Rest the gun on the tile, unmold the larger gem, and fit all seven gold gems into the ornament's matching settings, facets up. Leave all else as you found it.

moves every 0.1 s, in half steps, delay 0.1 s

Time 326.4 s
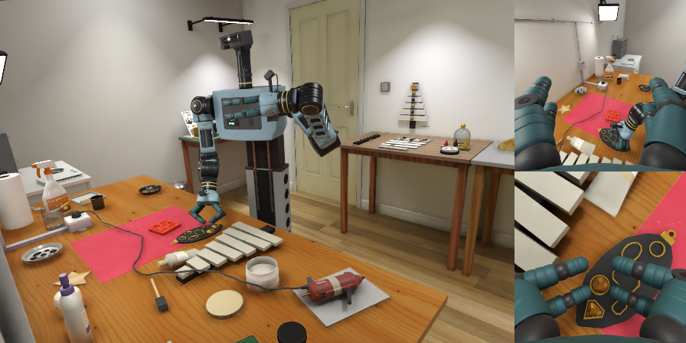C516 R443632518493585447401500513021t519481609i519519609m481519609r481481609e434598622 L483523487406507533534503594112t519566631i519434631m481434631r481566631e556561529

hold
R476482512500506500500
R452466527502510500500
R421456544502514500500e471508524
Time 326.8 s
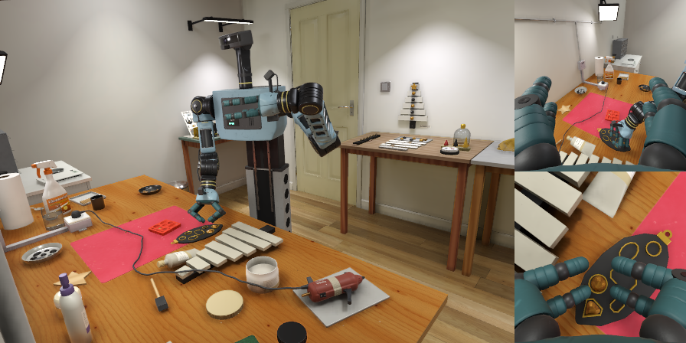C516 R442631518493585447401500514021t519481609i519519609m481519609r481481609e434598622 L483523487406507533534503594112t519566631i519434631m481434631r481566631e556561529

R399458555502518500500e463508532
R385472563504520499500e459508541
R379486570504520499500e459508547
R377494576504520499500e459506554
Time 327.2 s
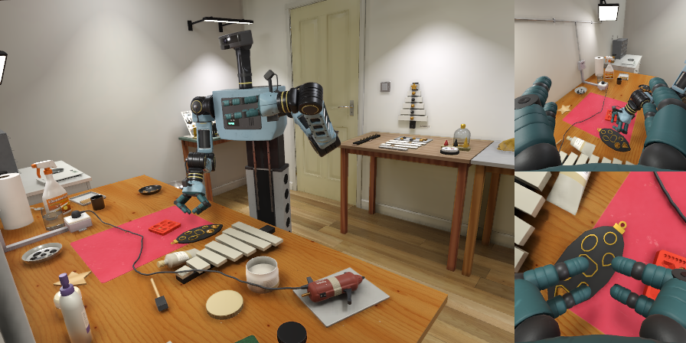C516 R425624527488586450403500525021t519481609i519519609m481519609r481481609e429599627 L483523487406507533534503594112t519566631i519434631m481434631r481566631e556561529

R378498580504520501500
R381498585504520501500
R385500588504520501500
R387500593504520501500
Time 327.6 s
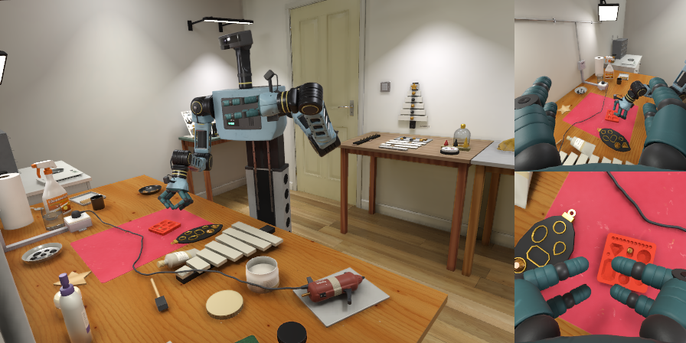C516 R405624540483587453406500535021t519481609i519519609m481519609r481481609e423600637 L483523487406507533534503594112t519566631i519434631m481434631r481566631e556561529

R390500598504520499500e473494567
R396500601504520499500e476490570
R399500604504520499500e480488571
R402500607502522500500e486484571
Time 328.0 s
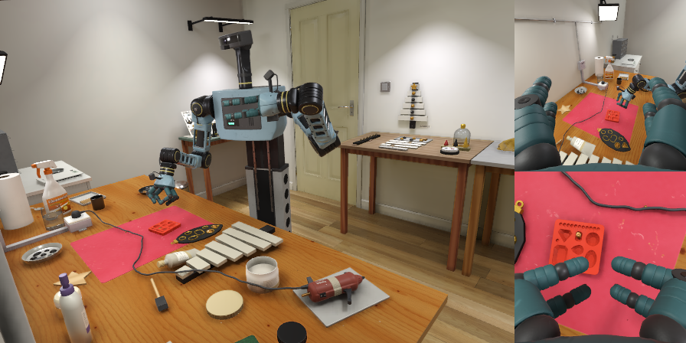C516 R387624556479588457411500545021t519481609i519519609m481519609r481481609e419599649 L483523487406507533534503594112t519566631i519434631m481434631r481566631e556561529

R407500613502522500500
R413500616504520499500
R418500619504520499500
R421500622504520499500
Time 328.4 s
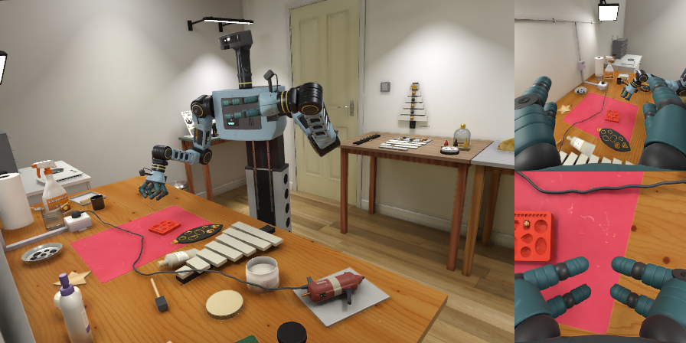C516 R372624574474588461417501555021t519481609i519519609m481519609r481481609e417597661 L483523487406507533534503594112t519566631i519434631m481434631r481566631e556561529

R425502625504520499500
R432500627504522499500
R438500631504522499500e522474559
R443500634504522499500
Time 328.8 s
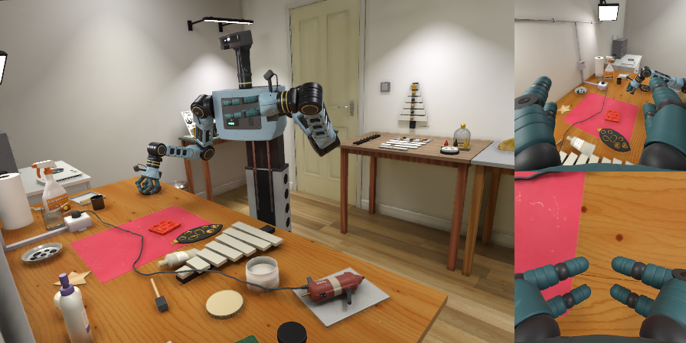C516 R361624592472589464422501563021t519481609i519519609m481519609r481481609e420593672 L483523487406507533534503594112t519566631i519434631m481434631r481566631e556561529

R445502635504520499500
R451502636502520499500
R456502639502520499500
R462504641502522499500
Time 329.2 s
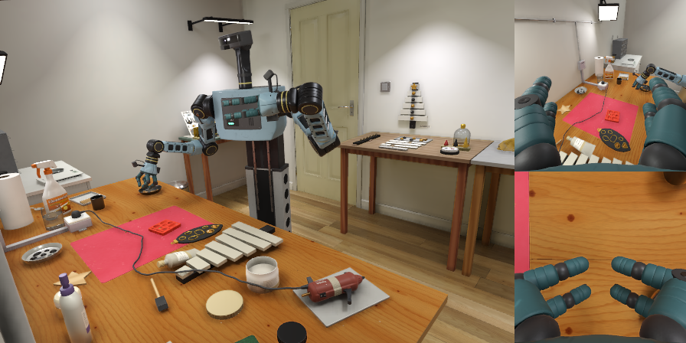C516 R350624617469590470431500573021t519481609i519519609m481519609r481481609e425589681 L483523487406507533534503594112t519566631i519434631m481434631r481566631e556561529

R467512638505520497500
R472528627505520497500
R475542613504518499500e522484518
R482546588502516499500
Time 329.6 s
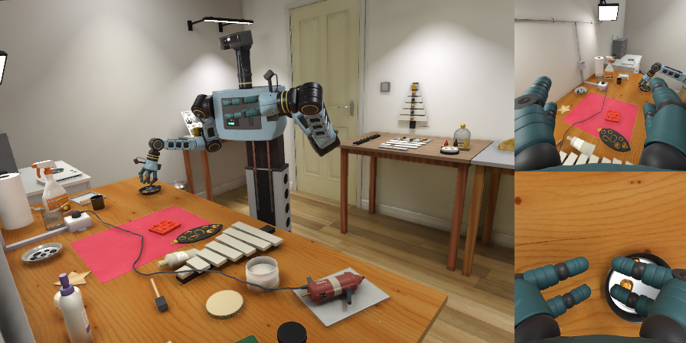C516 R345627639467591475440501580021t519481609i519519609m481519609r481481609e430585686 L483523487406507533534503594112t519566631i519434631m481434631r481566631e556561529

R489540565502512499500
R494524538
hold
hold
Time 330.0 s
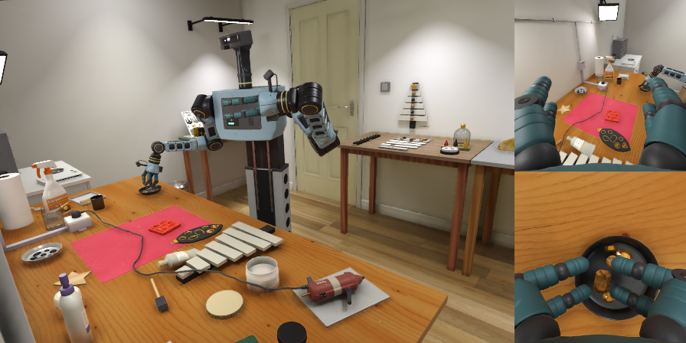C516 R342633649466591478445500584021t519481609i519519609m481519609r481481609e433584687 L483523487406507533534503594112t519566631i519434631m481434631r481566631e556561529

hold
R501500502
hold
R497508505
R490524514
R487536519
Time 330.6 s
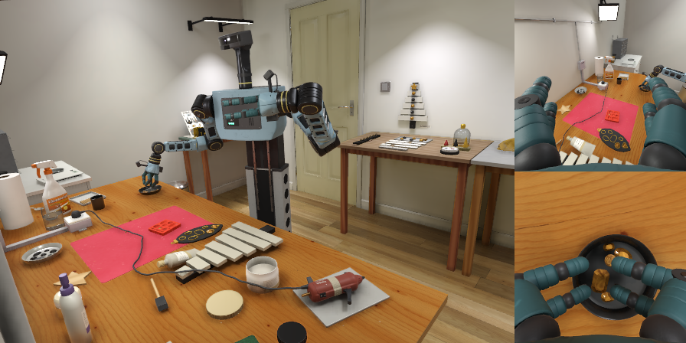C516 R342633649466592478445500584021t519481609i519519609m481519609r481481609e433584687 L483523487406507533534503594112t519566631i519434631m481434631r481566631e556561529

R486538521498500501500
R490530516
R495516511
hold
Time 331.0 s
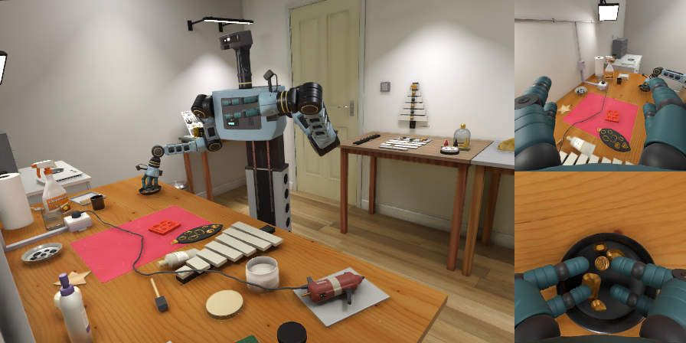C516 R340639652466591477445500584021t519481609i519519609m481519609r481481609e432584687 L483523487406507533534503594112t519566631i519434631m481434631r481566631e556561529

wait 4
Rr500499501
hold
R499502504
R494502509r500498501
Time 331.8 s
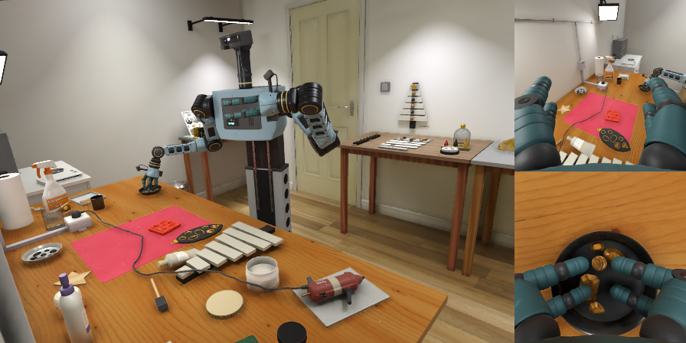C516 R340640653466591477445500584021t519481609i519519609m481519609r481482609e432584687 L483523487406507533534503594112t519566631i519434631m481434631r481566631e556561529

R488500515
R483500518
R485502519
hold
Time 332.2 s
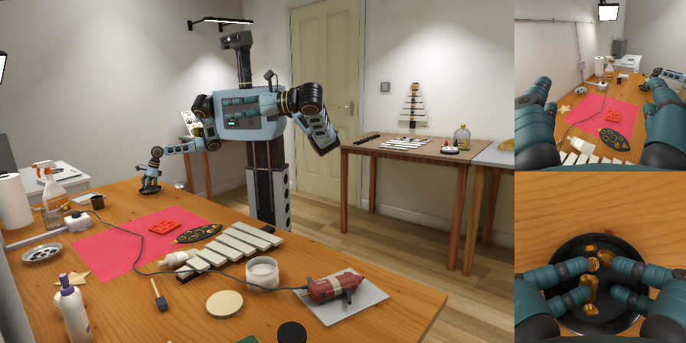C516 R338640655466591477445500584021t519481609i519519609m481519609r481481609e431584687 L483523487406507533534503594112t519566631i519434631m481434631r481566631e556561529

R496498507
R500492502499502504500
R500486500499504506500
R503484497495508511500r500500501
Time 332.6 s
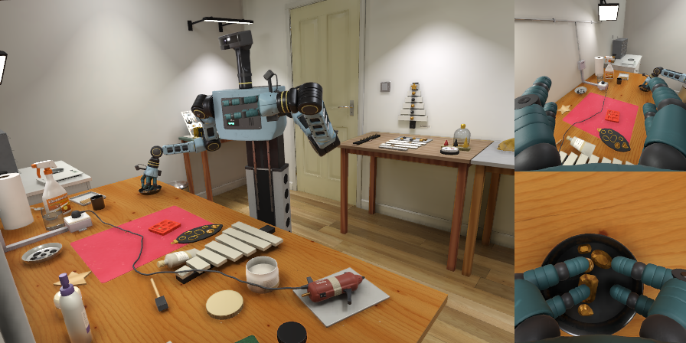C516 R337639656465591477446500584021t519481609i519519609m481519609r481480609e430584687 L483523487406507533534503594112t519566631i519434631m481434631r481566631e556561529

R505488495492514516500r500501500
R508490494488518522500
R506490491487522526500
R506490491487520526500
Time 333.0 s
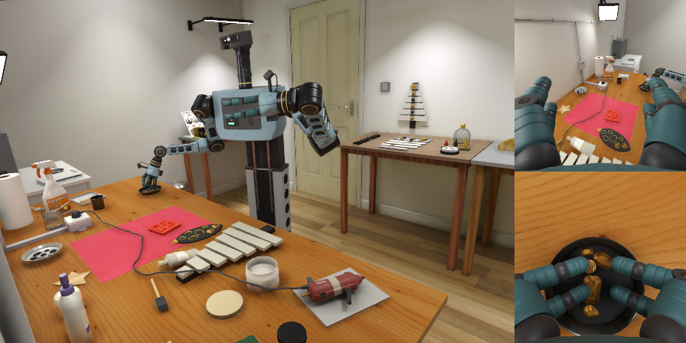C516 R337637655455586476452499588021t519481609i519519609m481519609r481481610e435585685 L483523487406507533534503594112t519566631i519434631m481434631r481566631e556561529

R506492491490518522500
R505494495491514518500
R503496497495512513500
R502498499
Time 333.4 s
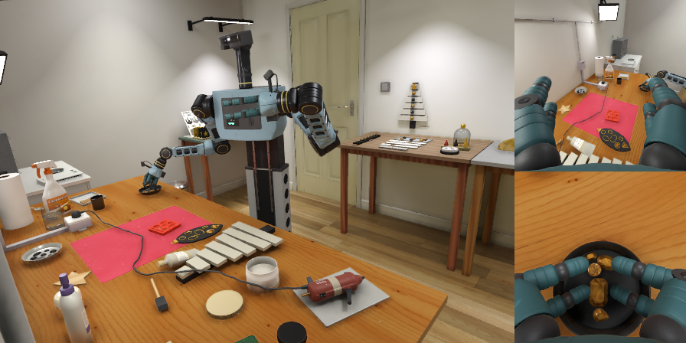C516 R338636653442578477462499592021t519481609i519519609m481519609r481481610e444588680 L483523487406507533534503594112t519566631i519434631m481434631r481566631e556561529

hold
R502500500498500501500
hold
hold
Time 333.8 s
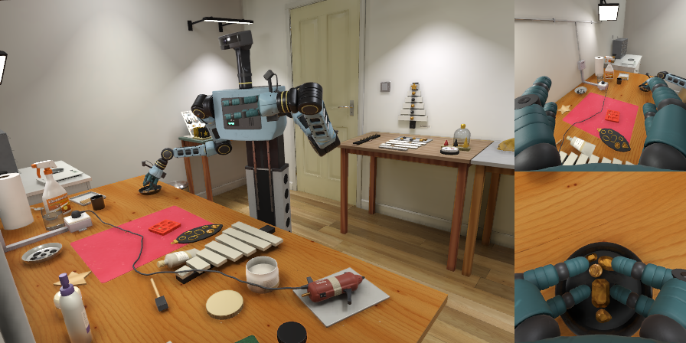C516 R338636653440577477464499593021t519481609i519519609m481519609r481481610e446588679 L483523487406507533534503594112t519566631i519434631m481434631r481566631e556561529

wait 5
R500502500
hold
hold
hold
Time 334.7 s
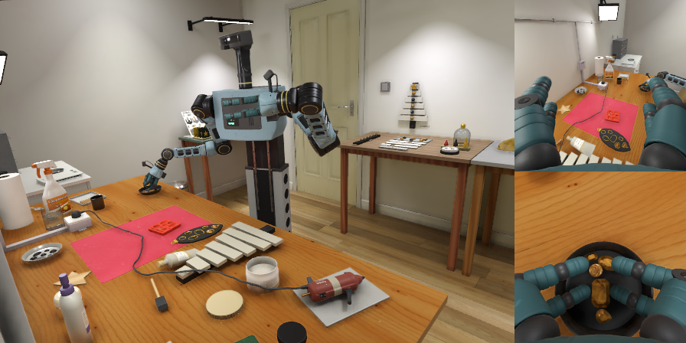C516 R338636653440577477463500593021t519481609i519519609m481519609r481481610e446588679 L483523487406507533534503594112t519566631i519434631m481434631r481566631e556561529

R501510502
R503520505500502500500
R503526503
R501524502
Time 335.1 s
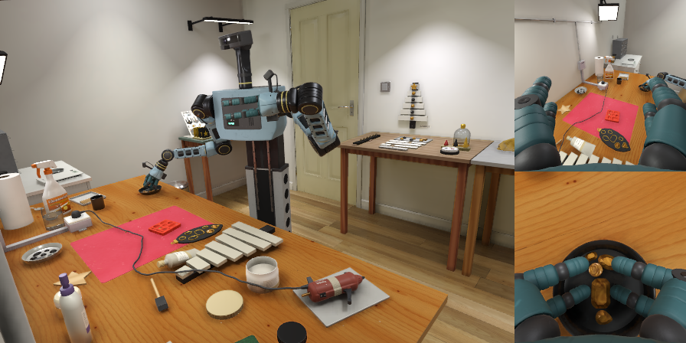C516 R338638653440577477464500593021t519481609i519519609m481519609r481481610e446589678 L483523487406507533534503594112t519566631i519434631m481434631r481566631e556561529

R501516502
hold
hold
hold
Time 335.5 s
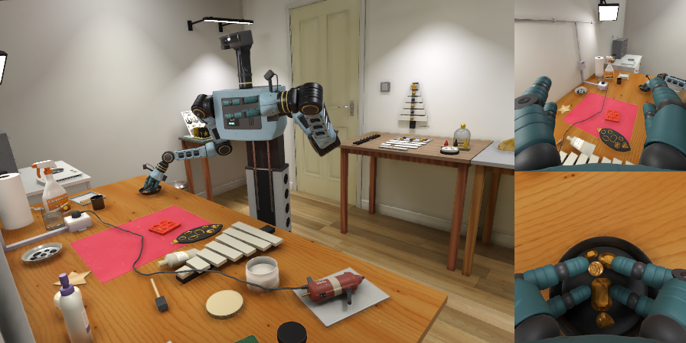C516 R338640653440577477464500593021t519481609i519519609m481519609r481481609e446589677 L483523487406507533534503594112t519566631i519434631m481434631r481566631e556561529

hold
Rt500505500i500495500m500495500r500505500
hold
Rt500505500i500495500
Rt500505500i500495500m500496501r500504501
Rt500505500i500495500m500501501r500499501
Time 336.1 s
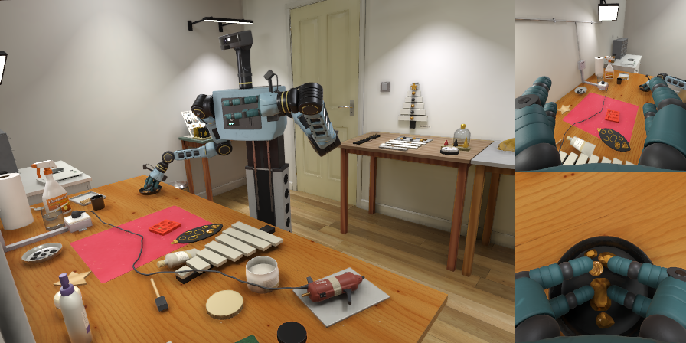C516 R339640653440577477464500593012t519486609i519514609m481515608r481485608e446589677 L483523487406507533534503594112t519566631i519434631m481434631r481566631e556561529

Rt500505500i500495500
Rt500505500i500495500
Rt500505500i500495500
Rt500502500i500497500m500500501
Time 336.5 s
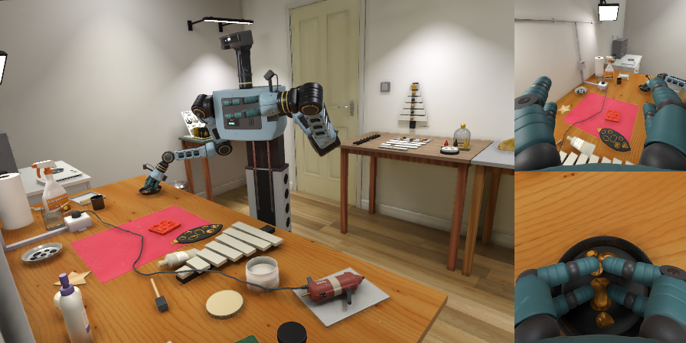C516 R339640653440577477464500593000t519492609i519509609m481515609r481485608e446589677 L483523487406507533534503594112t519566631i519434631m481434631r481566631e556561529

Rt500500499i500499498m500498499r500502499
Ri500499498
Rt500501499i500498498m500496499r500504499
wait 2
R500496502
R500482502
R499470504
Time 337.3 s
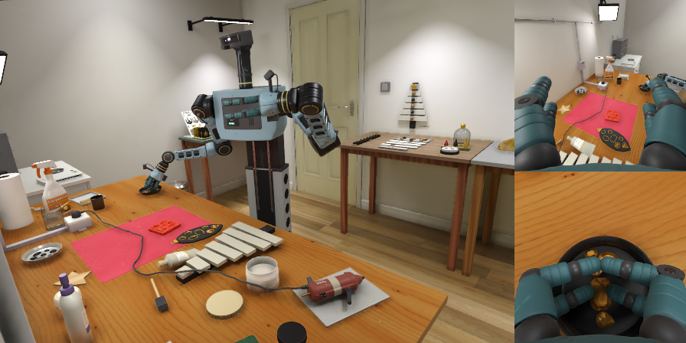C516 R339640653440577477464500593000t519494609i519507608m481515609r481485609e446589677 L483523487406507533534503594112t519566631i519434631m481434631r481566631e556561529

R499462504e500490515
R501466502
hold
hold
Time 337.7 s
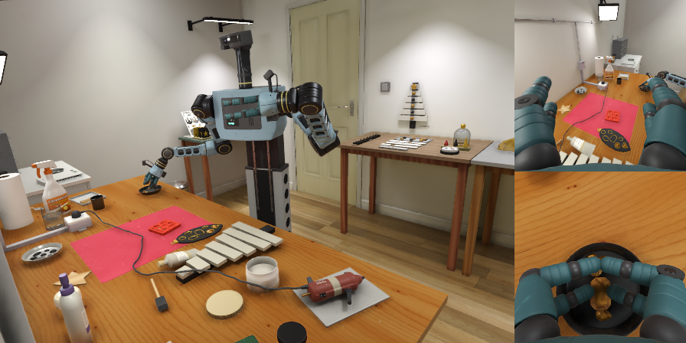C516 R338634653440577477464500593000t519494609i519507608m481515609r481485609e447588679 L483523487406507533534503594112t519566631i519434631m481434631r481566631e556561529

hold
hold
hold
R505480481500492500500
R507460456500482500500
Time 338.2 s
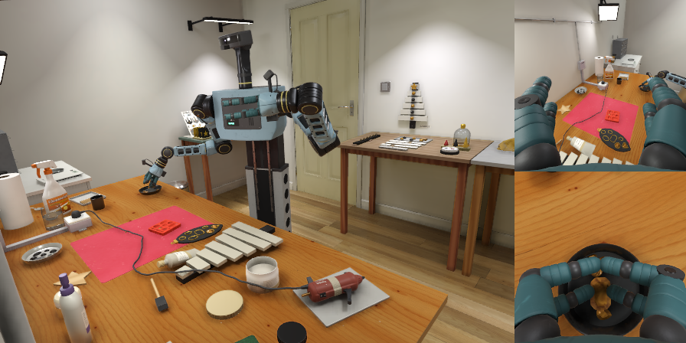C516 R338634653440577477464500593000t519494609i519507608m481515609r481485609e447588679 L483523487406507533534503594112t519566631i519434631m481434631r481566631e556561529

R513446425500472500500
R516444403498466500500
R521458386498462500500
R523474376498462500500
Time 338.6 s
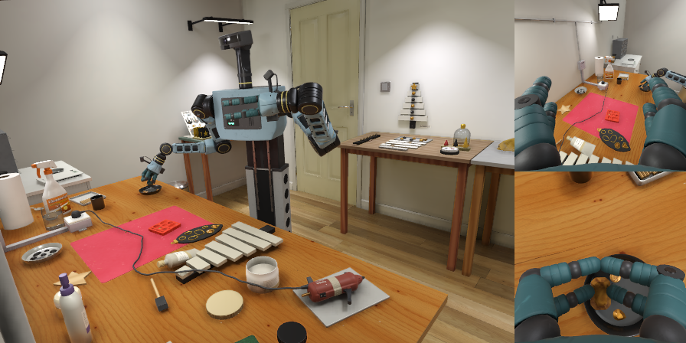C516 R340626643443577470453499588000t519494609i519507608m481515609r481485609e445587681 L483523487406507533534503594112t519566631i519434631m481434631r481566631e556561529

R529488371498462500500
R533494370498462500500e462514488
R539498372498462500500
R543500373500460500500
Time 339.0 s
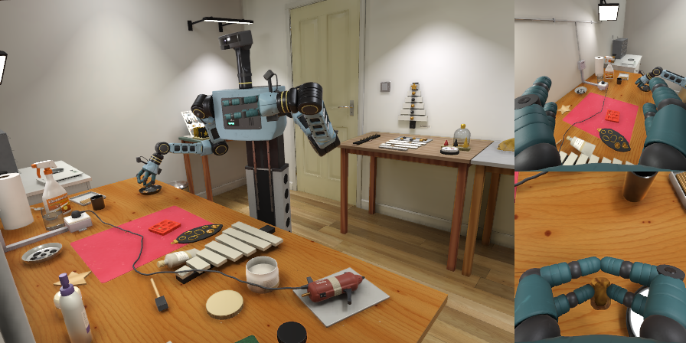C516 R345623621451577458435500576000t519494609i519507608m481515609r481485609e439589679 L483523487406507533534503594112t519566631i519434631m481434631r481566631e556561529

R547500374500460500500
R551498375500460500500
R556498376498462500500
R562498380498462500500
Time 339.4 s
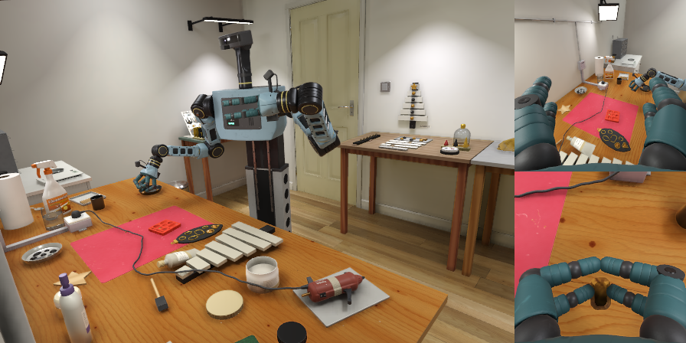C516 R352623600461577449420499560000t519494609i519507608m481515609r481485609e432592675 L483523487406507533534503594112t519566631i519434631m481434631r481566631e556561529

R566498381498462500500
R569500383498460500500
R574500387499460498500e458514456
R578500390499460498500e460514453
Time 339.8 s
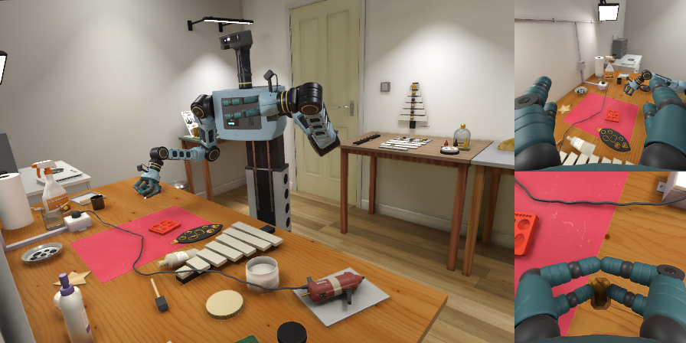C516 R363623579473577442409499541000t519494609i519507608m481515609r481485609e427595669 L483523487406507533534503594112t519566631i519434631m481434631r481566631e556561529

R583498393500462500500e465512450
R588498397498462500500
R592498400498462500500
R595500402499460498500
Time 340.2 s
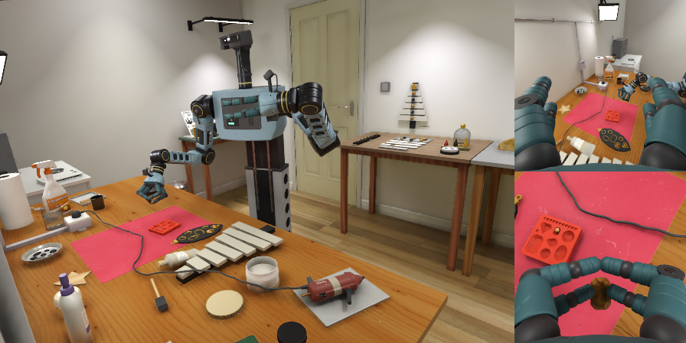C516 R377623561487577437402500520000t519494609i519507608m481515609r481485609e421597661 L483523487406507533534503594112t519566631i519434631m481434631r481566631e556561529

R598500405500460498500
R601498410498460500500
R605498413498462500500
R608498416498462500500
